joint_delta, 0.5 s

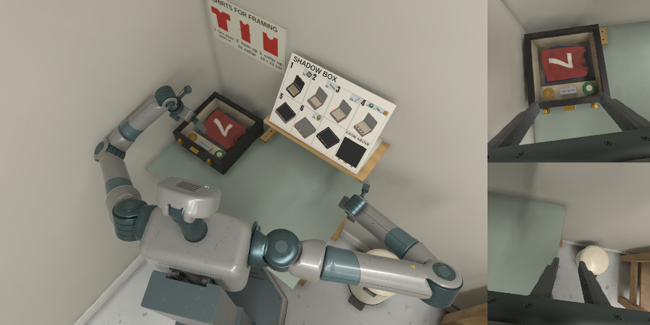R joints 94 93 -123 137 -133 67 -100, 393 -497 160, 31 -15 -94, -42 -91 1, 42. L joints 58 43 -43 110 66 -104 26, 632 267 292, 25 -11 -96, -41 -91 0, 128. Torso joints 825. Base. Camera -207 -286 1565, 46 19 -87, 23 -97 -9

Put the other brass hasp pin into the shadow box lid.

R500501500500500499500500 L595483420466563489529500 B500500500
